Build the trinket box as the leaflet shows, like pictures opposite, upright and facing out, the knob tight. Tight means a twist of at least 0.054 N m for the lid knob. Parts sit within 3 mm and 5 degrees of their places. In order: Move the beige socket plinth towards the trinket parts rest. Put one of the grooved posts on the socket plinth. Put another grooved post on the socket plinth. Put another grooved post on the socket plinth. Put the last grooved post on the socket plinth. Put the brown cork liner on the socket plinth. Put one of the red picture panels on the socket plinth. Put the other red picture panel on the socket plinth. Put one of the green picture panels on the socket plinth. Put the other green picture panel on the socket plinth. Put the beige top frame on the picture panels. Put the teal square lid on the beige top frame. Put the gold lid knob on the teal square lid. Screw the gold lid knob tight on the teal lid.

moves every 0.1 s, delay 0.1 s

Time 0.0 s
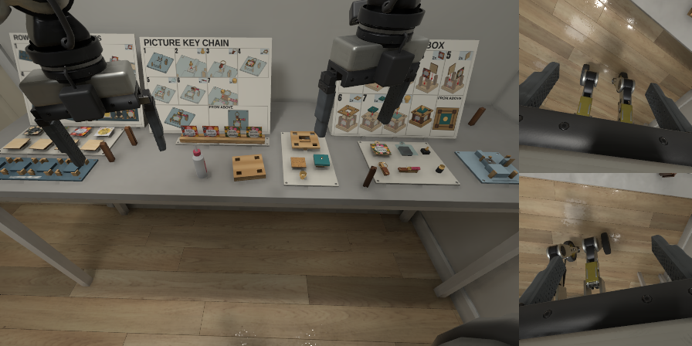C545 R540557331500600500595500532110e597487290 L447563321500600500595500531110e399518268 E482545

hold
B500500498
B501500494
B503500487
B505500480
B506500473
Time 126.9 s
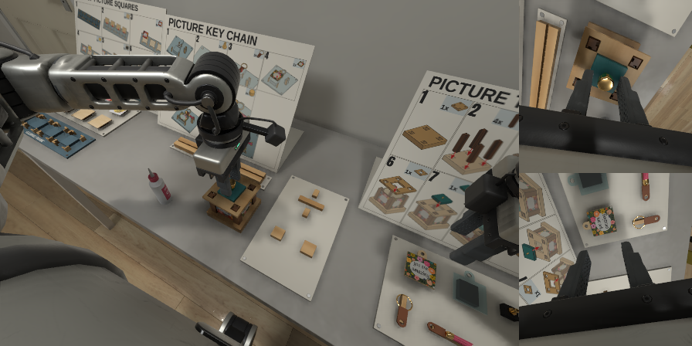C550 R575586285499600500452500413040e623545233 L487597320500600500464500407031e415542319 E525550

L500500500500500500483
hold
hold
hold
L500500500500508500494
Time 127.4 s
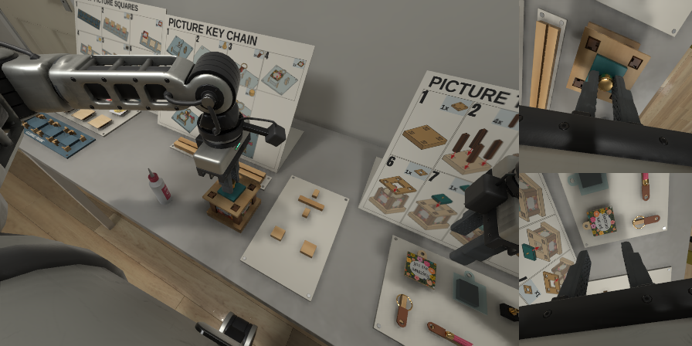C550 R575586285499600500452500413040e623545233 L487597320500600500464500407018e415542319 E525550

L500500500500521500500
L500500500500535500500
L500500500500547500500
L500500500500554500500e500495501
L500500500500556500500
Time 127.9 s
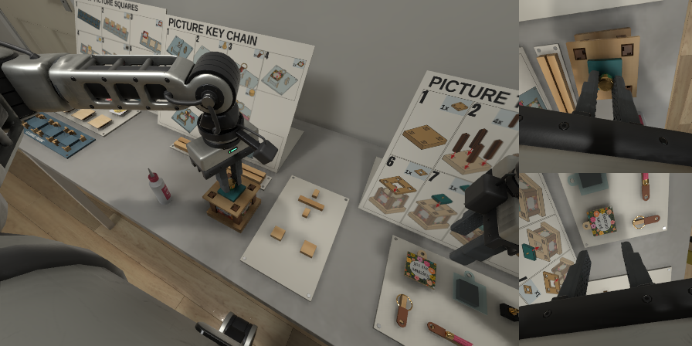C550 R575586285499600500452500413040e623545233 L487596320500600500412500452018e415541319 E525550

L500500500500556500500
L500500500500556500500
L500500500500556500500
L500500500500556500500e498497500
L500500500500556499500
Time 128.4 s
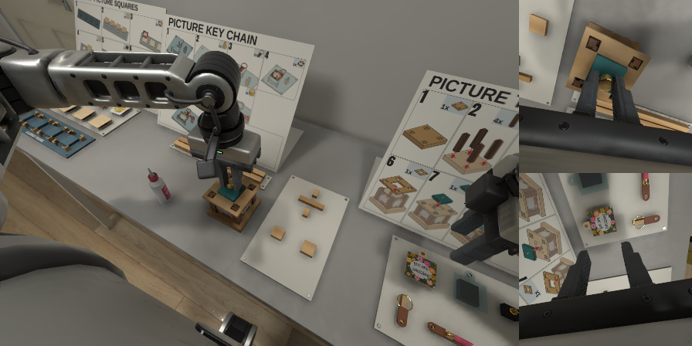C550 R575585285499600500452500413040e623545233 L487596320500600500410500544018e415541319 E525550

L500500500500556499500
L500501500500556500500
L500501500500556500500e500496501
L500500500500556500500
L500500500500556499500
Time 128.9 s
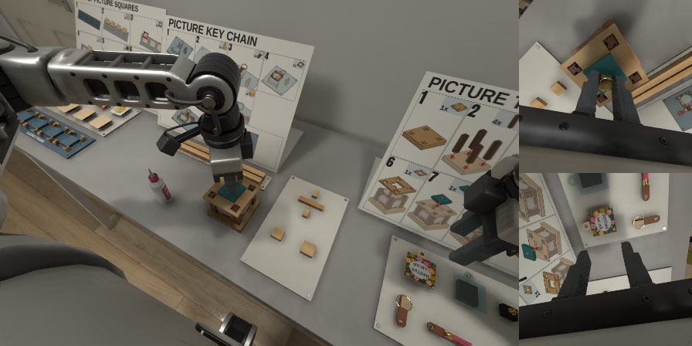C550 R575586285499600500452500413040e623546233 L487597320500600500494500600018e415540320 E525550

L500501500500557500500
L500501500500556500500
L500501500500556500500e501495501
L500501500500556500500
L500501500500556500500
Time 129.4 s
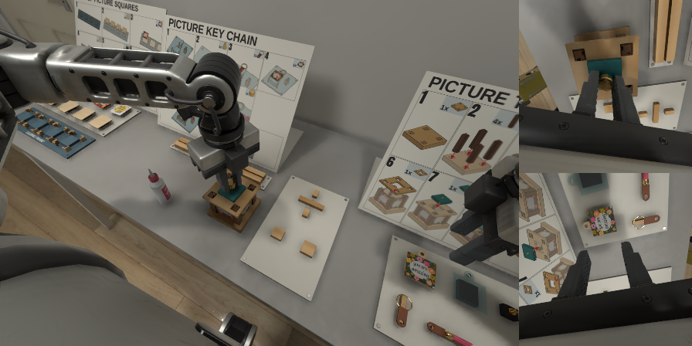C550 R575586285499600500452500413040e623545233 L487597320500600500584500554018e415538320 E525550

L500501500500556500500
L500501500500556500500
L500501500500556500500
L500501500500556500500
L500501500500556500500e499497500
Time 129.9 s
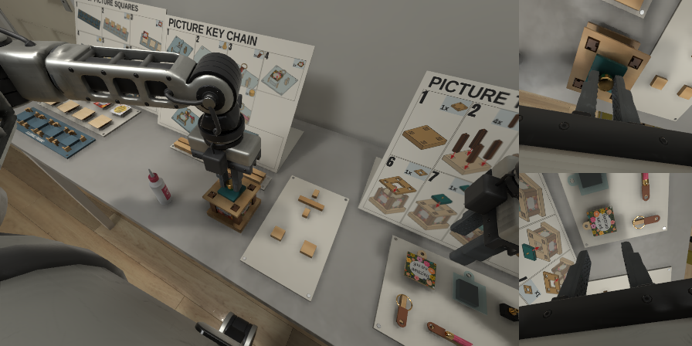C550 R575586285499600500452500413040e623545233 L487597320500600500583500444018e415538320 E525550

L500501500500556500500
L500501500500556500500
L500501500500544500500
L500501500500521500500
hold
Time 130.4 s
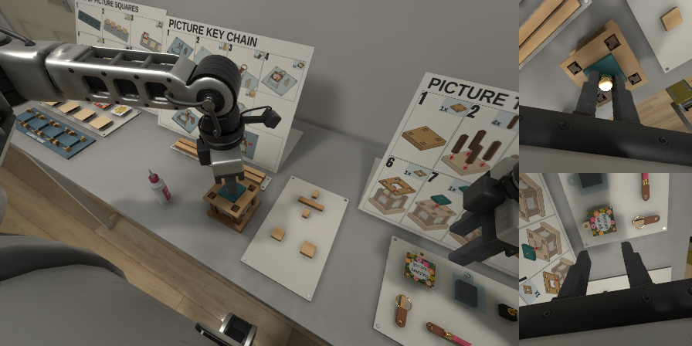C550 R575586285499600500452500413040e623546233 L487597320500600500516500401018e415537320 E525550

hold
L500501500500500500513
hold
hold
hold
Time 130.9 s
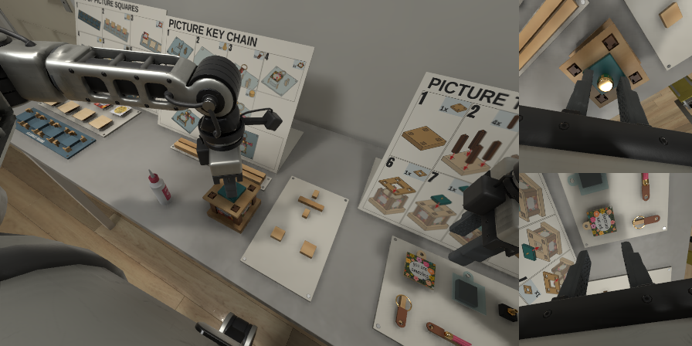C550 R575586285499600500452500413040e623546233 L487598320500600500515500401031e415537320 E525550

L500499500500497500500
L500500500500486500500
L500500500500472500500e501497501
L500500500500458500500
L500499500500449500500
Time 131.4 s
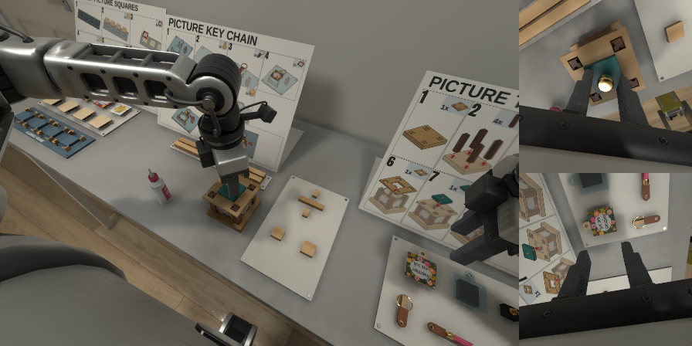C550 R575585285499600500451500413040e623545233 L487596320500600501552501414031e415535320 E525550

L500500500499445500500
L500500500499444500500
L500500500500444500500
L500500500500444500500
L500500500500444500500e501498500
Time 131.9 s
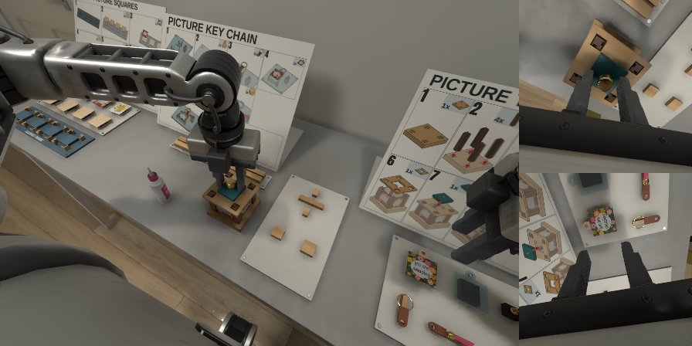C550 R575585285499600500452500413040e623545233 L487596320500600500600500491031e415537320 E525550

L500500500500444500500
L500500500500444500500
L500500500500444500500
L500500500500444500500
L500500500500444500500
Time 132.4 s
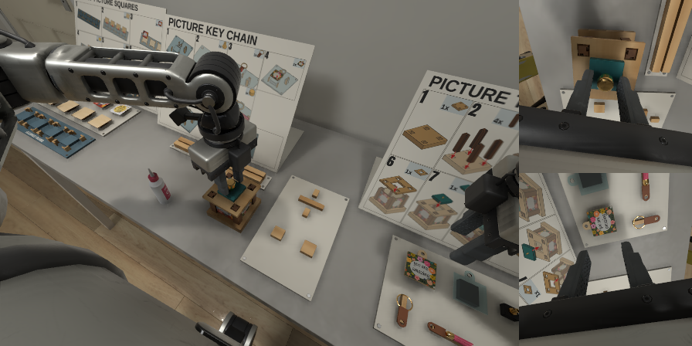C550 R575586285499600500452500413040e623545233 L487597320500600500556500583031e415538320 E525550

L500500500500444500500
L500500500500444500500e501499500
L500500500500444500500
L500500500500444500500
L500500500500444500500
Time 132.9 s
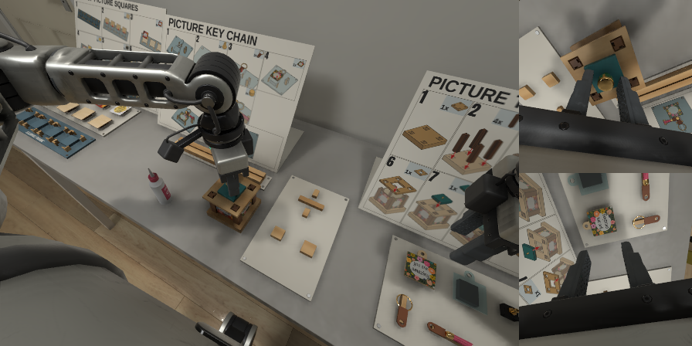C550 R575586285499600500452500413040e623545233 L487597320500600500455500589031e415539320 E525550

L500500500500444500500
L500500500500444500500
L500500500500444500500e500501500
L500500500500444500500
L500500500499444500500
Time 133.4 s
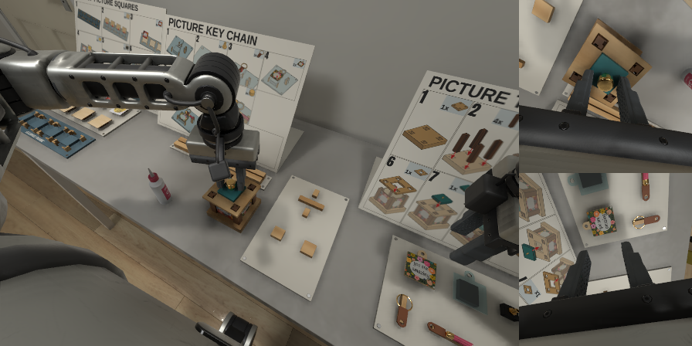C550 R575586285499600500452500413040e623545233 L487597320500600501400501494031e415541319 E525550

L500500500499444500500
L500500500500444501500e501500501
L500500500500444501500
L500500500500448500500
L500500500500467500500
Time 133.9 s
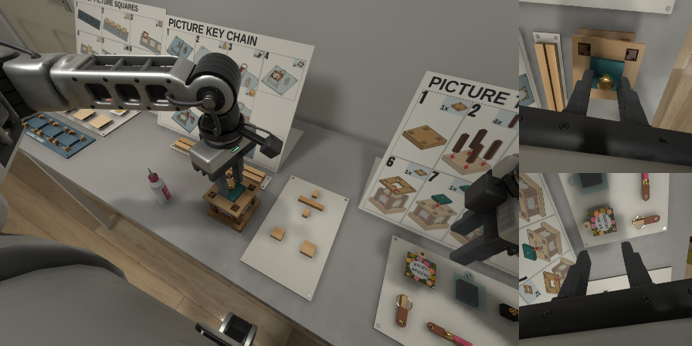C550 R575586285499600500452500413040e623545233 L487597320500600500454500411031e415543319 E525550

hold
hold
hold
L500500500500500500483
hold
hold
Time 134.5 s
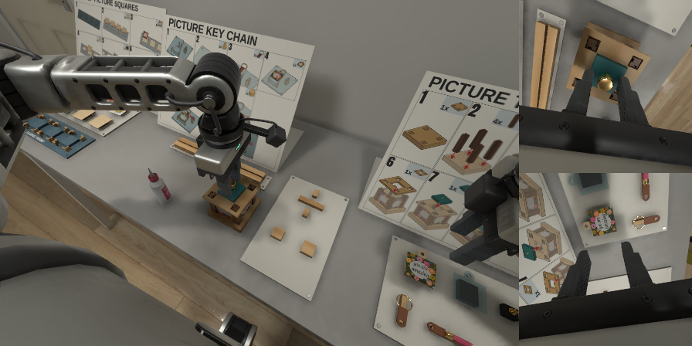C550 R575586285499600500452500413040e623545233 L487597320500600500464500407019e415543319 E525550

hold
L500500500500508500494
L500500500500521500500
L500500500500535500500
L500500500500547500500
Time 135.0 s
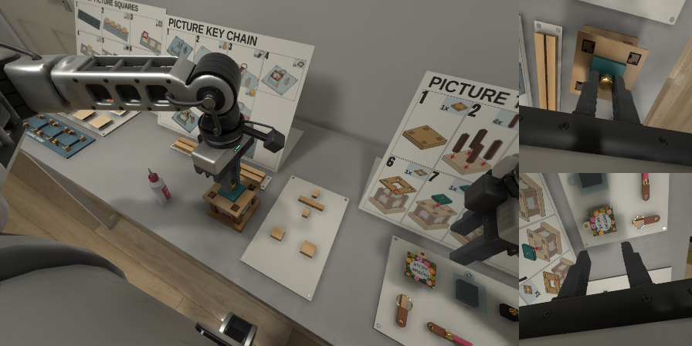C550 R575586285499600500452500413040e623545233 L487597320500600500444500417018e415543319 E525550

L500500500500554500500e499494501
L500500500500556499500
L500500500500556499500
L500500500500556500500
L500500500500556500500
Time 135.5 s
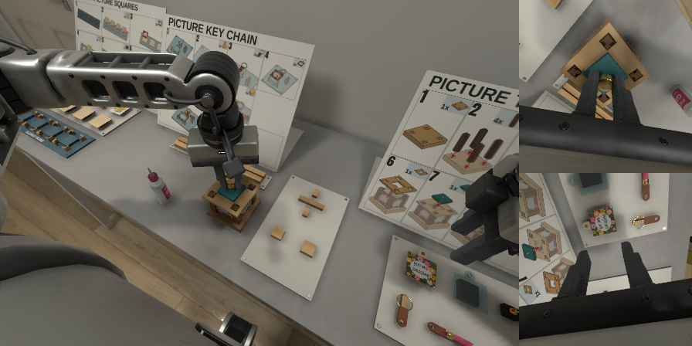C550 R575585285499600500452500413040e623545233 L487596320500600500400500504018e415541319 E525550

L500501500500556500500
L500501500500556500500e500494501
L500500500500556500500
L500500500500556500500
L500501500500556500500
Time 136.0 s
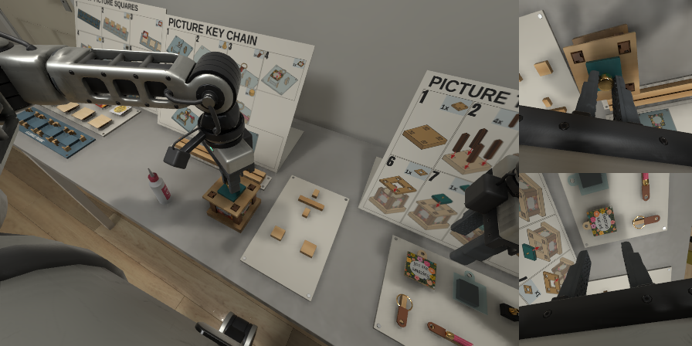C550 R575586285499600500452500413040e623545233 L487597320500600500454500589018e415539320 E525550

L500501500500556500500
L500501500500556500500
L500501500500556500500
L500501500500556500500
L500501500500556500500e501495501
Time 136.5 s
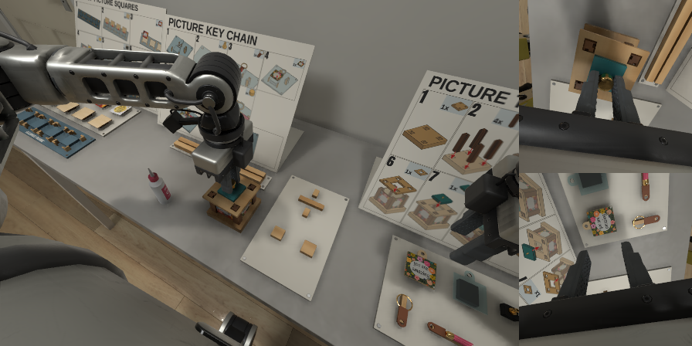C550 R575586285499600500452500413040e623545233 L487597320500600500555500583018e415539320 E525550

L500501500499556500500
L500501500499556500500
L500501500500556500500
L500501500500556500500
L500501500500556500500
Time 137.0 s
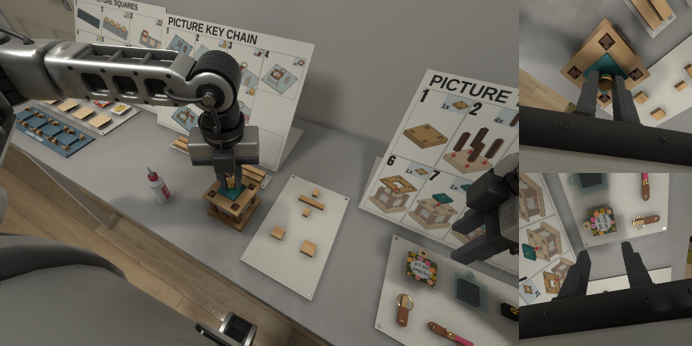C550 R575585285499600500452500413040e623545233 L487596320500600500600500493018e415537320 E525550

L500501500500556500500e499497500
L500501500500556500500
L500501500500556500500
L500501500500556500500
L500501500500544500500e499497500
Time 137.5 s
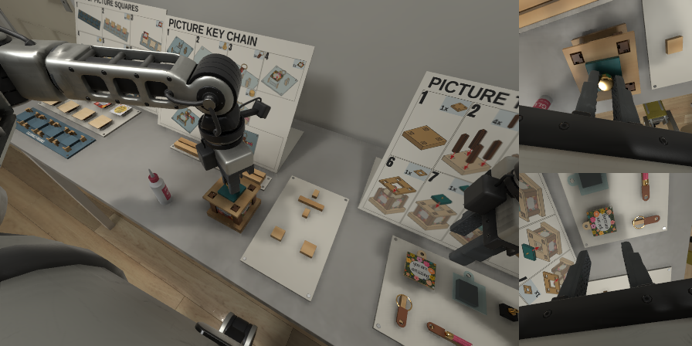C550 R575586285499600500452500413040e623546233 L487597320500600500543500410018e415537320 E525550

L500501500500521500500
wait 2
L500501500500500500500
hold
L500501500500500500513
hold
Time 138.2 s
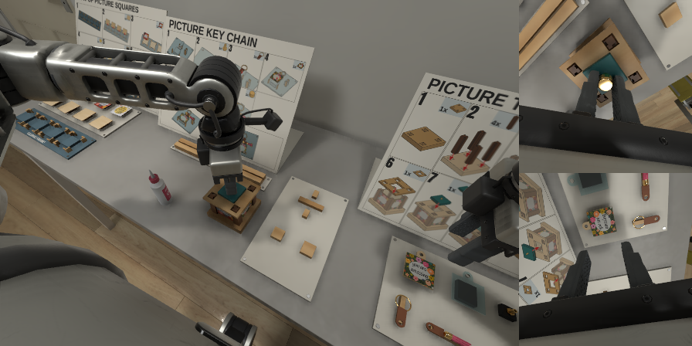C550 R575587285499600500452500413040e623546233 L487598320500600500514500401018e415537320 E525550

hold
hold
L500500500500492500500
L500500500500478500500
L500500500500464500500
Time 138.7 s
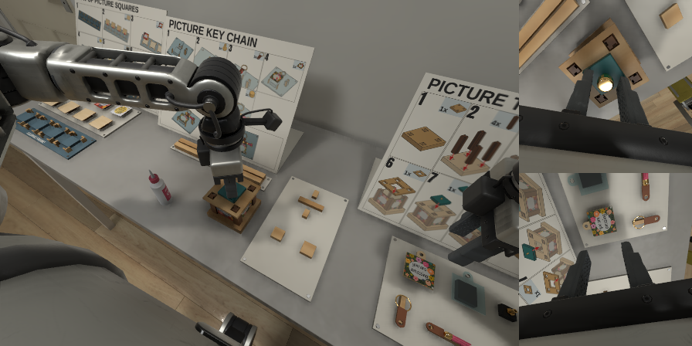C550 R575587285499600500452500413040e623546233 L487598320500600500519500402031e415537320 E525550

L500499500500453500500
L500499500500447500500e499501500
L500500500500444500500
L500500500500444500500
L500500500500444500500e500500500
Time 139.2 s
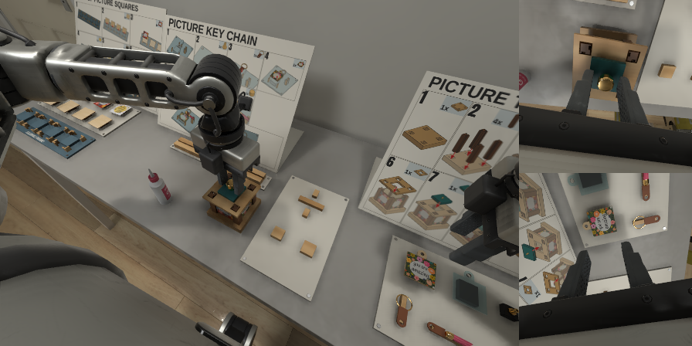C550 R575586285499600500451500413040e623545233 L487597320500600500587500452031e415538320 E525550

L500500500500444500500
L501500500500444500500
L500501500500444500500
L500500500500444500500
L500500500500444500500e499499500
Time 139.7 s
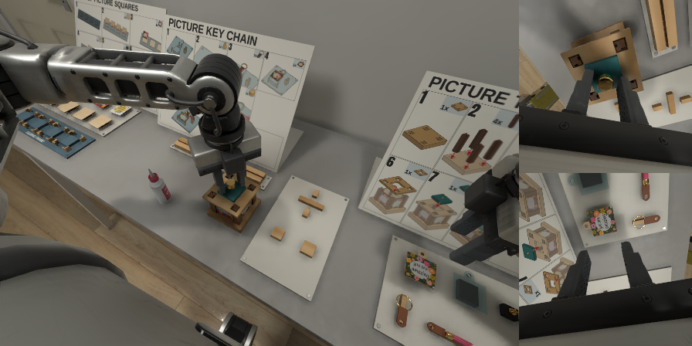C550 R575586285499600500452500413040e623545233 L487597320500600500579500561031e415539320 E525550

L500500500500444500500
L500499500500444500500
L500500500500444500500
L500500500500444500500
L500500500500444500500
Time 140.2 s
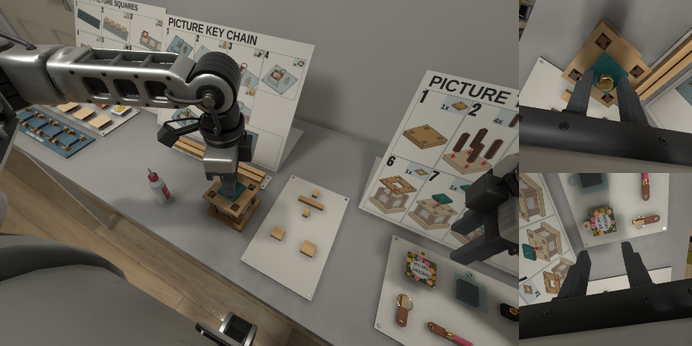C550 R575585285499600500452500413040e623545233 L487597320500600500485500599031e415540320 E525550

L500500500500444500500e500498500
L500500500500444500500
L500500500500444500500
L500500500500444500500
L500500500500444500500
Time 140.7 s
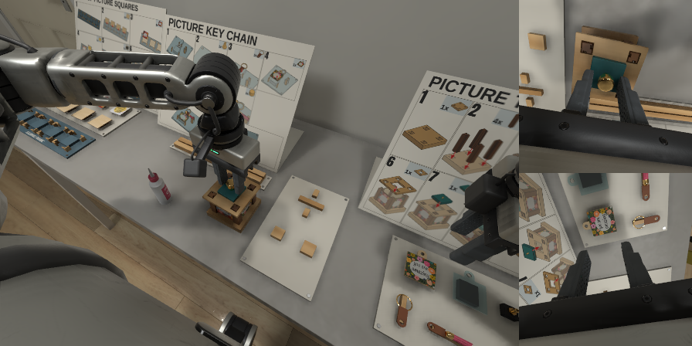C550 R575586285499600500452500413040e623545233 L487597320500600500411500545031e415540319 E525550

L500500500500444500500
L500500500500444500500
L500500500500444500500e500501500
L500500500500444500500
L500500500499444500500
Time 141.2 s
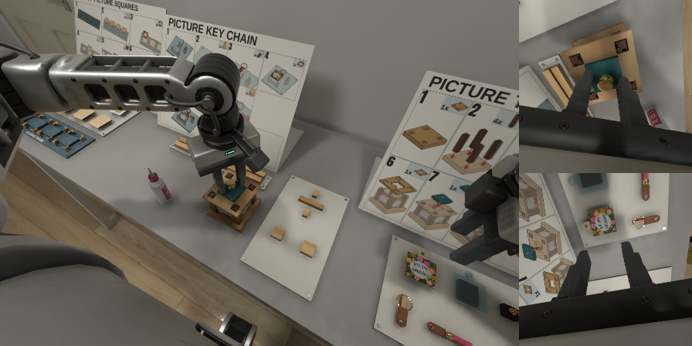C550 R575586285499600500452500413040e623545233 L487597320500600501417501445031e415542319 E525550

L500500500499457500500
L500500500500479500500
hold
hold
L500500500500501500483
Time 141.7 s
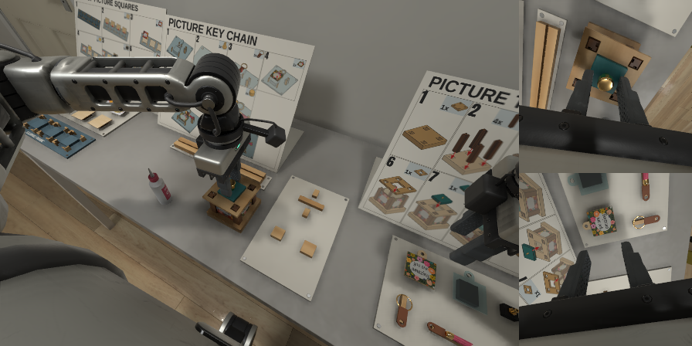C550 R575586285499600500452500413040e623545233 L487597320500600501464501407031e415543319 E525550

hold
hold
hold
L500500500500502500494
L500500500500514500500
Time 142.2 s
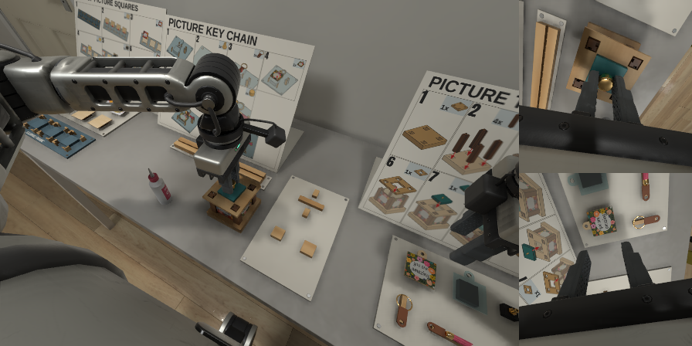C550 R575586285499600500452500413040e623545233 L487597320500600500463501407018e415543319 E525550

L500500500500528500500e501495501
L500500500500542500500
L500500500500551500500
L500500500500555500500
L500500500500556500500
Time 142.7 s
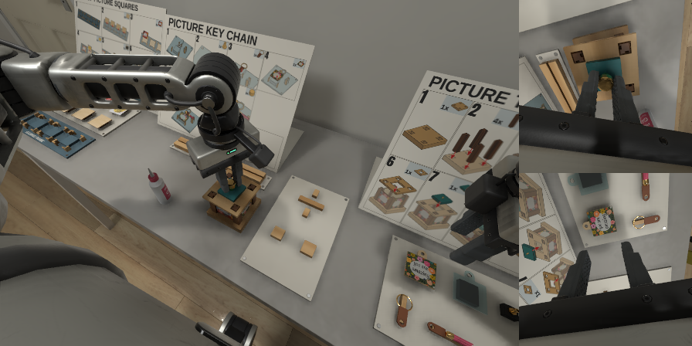C550 R575586285499600500452500413040e623545233 L487597320500600500412500453018e415542319 E525550

L500500500500556500500
L500500500500556500500e500495501
L500500500500556500500
L500500500500556500500
L500500500500556499500
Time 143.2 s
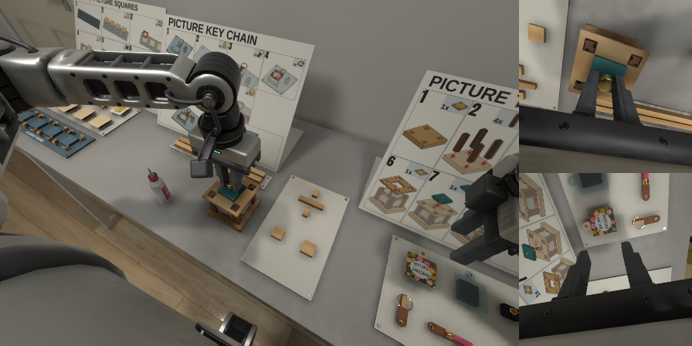C550 R575585285499600500452500413040e623545233 L487597320500600500422500562018e415540320 E525550

L500500500500556499500
L500500500500556500500e500495501
L500501500500556500500
L500501500500556500500
L500500500500556499500
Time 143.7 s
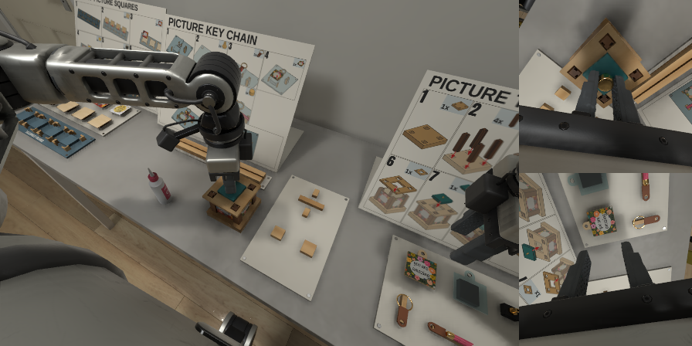C550 R575585285499600500452500413040e623545233 L487597320500600500505500600018e415539320 E525550

L500500500500556499500
L500501500500556500500
L500501500500556500500e501496501
L500501500500556500500
L500501500500556500500
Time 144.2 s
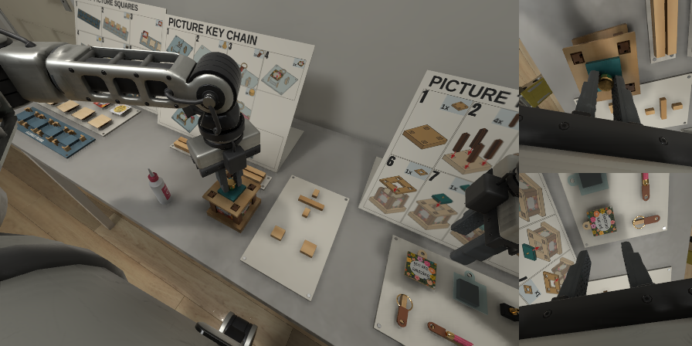C550 R575585285499600500452500413040e623545233 L487597320500600500590500544018e415538320 E525550

L500501500500556500500
L500501500500556500500
L500501500500556500500
L500501500500556500500e501495501
L500501500500556500500
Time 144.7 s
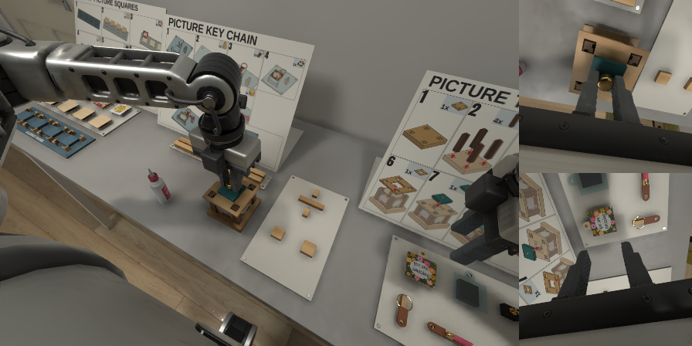C550 R575585285499600500452500413040e623545233 L487597320500600500583500444018e415538320 E525550

L500501500500556500500
L500501500500552500500
L500501500500533500500
hold
hold
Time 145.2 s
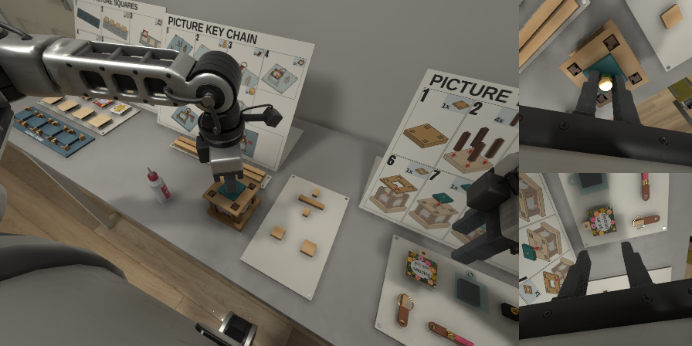C550 R575585285499600500452500413040e623545233 L487596320500600500515501401018e416536320 E525550

hold
L500501500500500500513
hold
hold
hold
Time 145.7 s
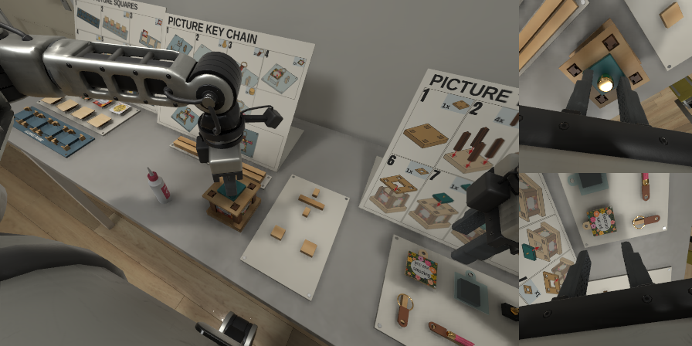C550 R575585285499600500452500413040e623545233 L487597320500600500514501401031e416536320 E525550

L500500500500492500500
L500500500500479500500
L500499500500465500500
L500499500500454500500e500498500
L500500500500448500500
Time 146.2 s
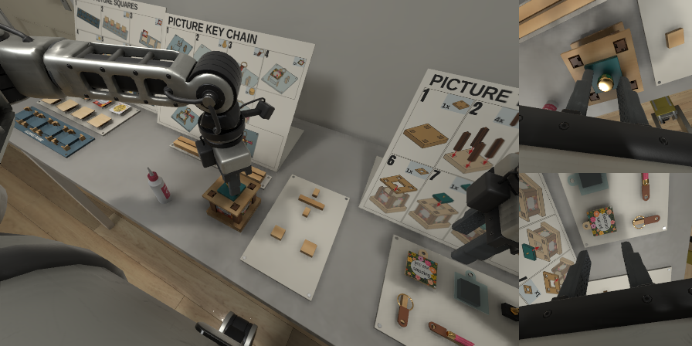C550 R575585285499600500452500413040e623545233 L487597320499600500559501419031e416536320 E525550

L500501500500446500500
L500501500500445500500
L500499501500445500500
L500499500500445500500
L500500500500445500500e499498500
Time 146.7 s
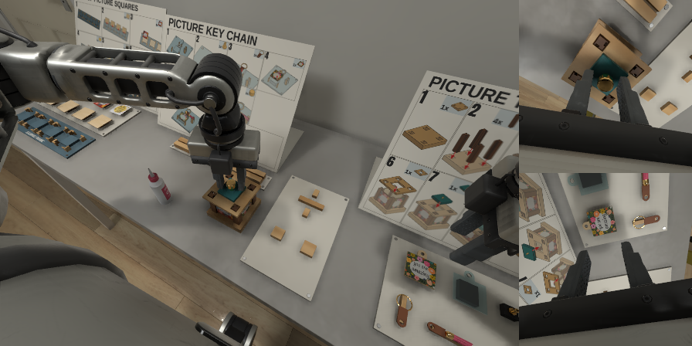C550 R575586285499600500452500413040e623545233 L487597320499600500600501499031e416538320 E525550

L500500500500446500500
L500500500500446500500
L500500500500445500500
L500500500500445500500
L500500500500445500500
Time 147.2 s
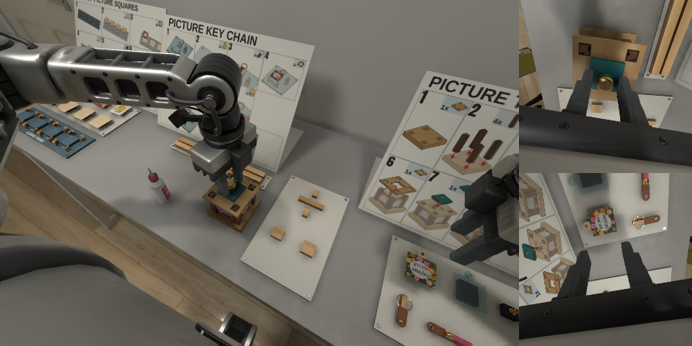C550 R575586285499600500452500413040e623545233 L487597320500600499543501590031e415539320 E525550

L500500500500446500500
L500500500500458500500
L500500500500480500500
L500500500500495500500
hold
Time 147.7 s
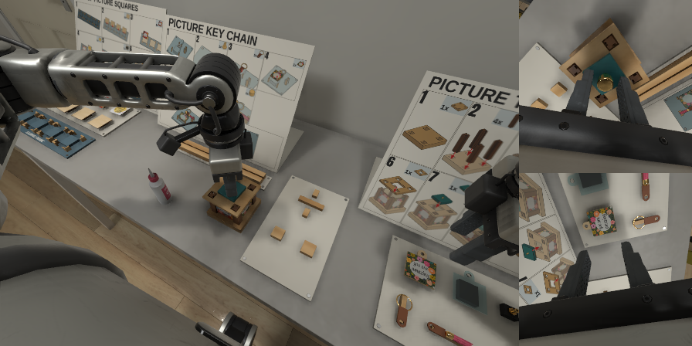C550 R575586285499600500452500413040e623545233 L487597320500600499485501599031e415540320 E525550

hold
L500500500500500500479
hold
hold
hold
L500500500500508500500e501495501
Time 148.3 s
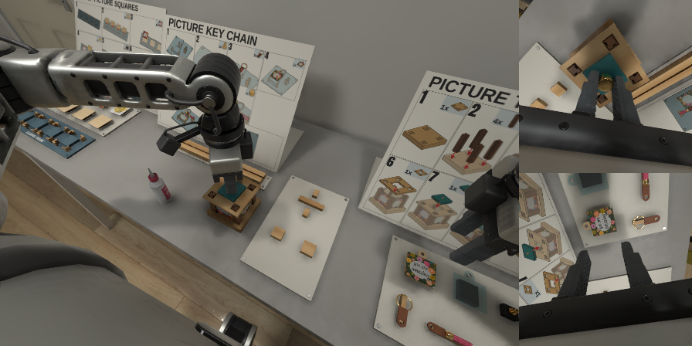C550 R575586285499600500452500413040e623545233 L487597320500600499485501599018e415540320 E525550

L500500500500521500500
L500500500501535500500
L500501500500546500500
L500501500500553500500
L500501500500555500500
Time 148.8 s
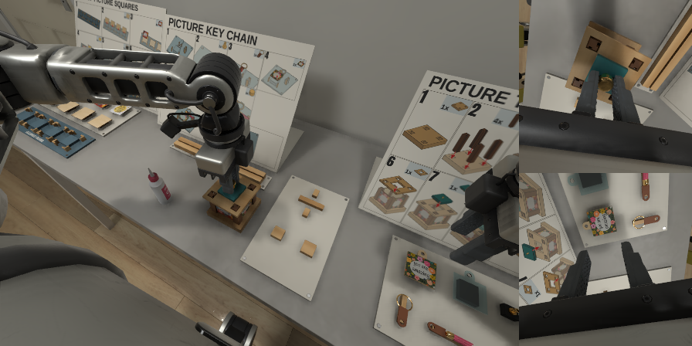C550 R575585285499600500452500413040e623545233 L487597320500600500543500591018e415539320 E525550

L500501500500555500500
L500502500500555500500e501496501
L500502500500555500500
L500502500500555500500
L500502500500556499500
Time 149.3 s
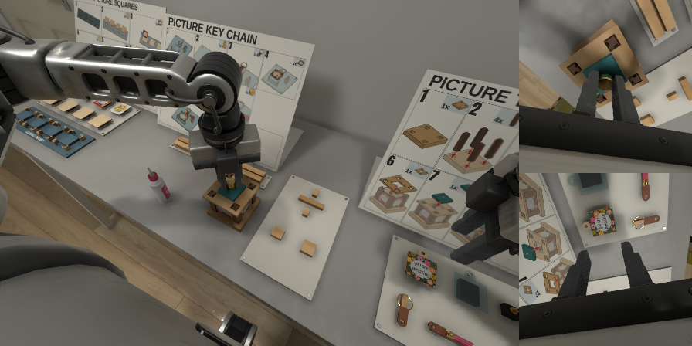C550 R575585285499600500452500413040e623545233 L487597320499600500600501509018e415537320 E525550

L500503500500556500500
L500503500500546500500
L500503500499531500500
L500503500499520500500e499498500
L500503500500517500500
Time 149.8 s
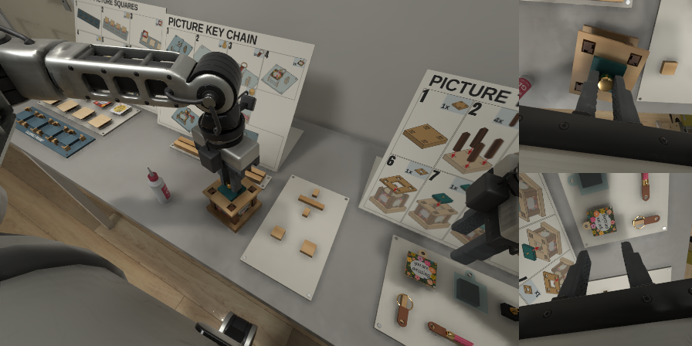C550 R575585285499600500452500413040e623545233 L487597320500600500576500434018e415537320 E525550

L500503499500513500500
hold
hold
L500501500
L500500500
L500499500500495500500
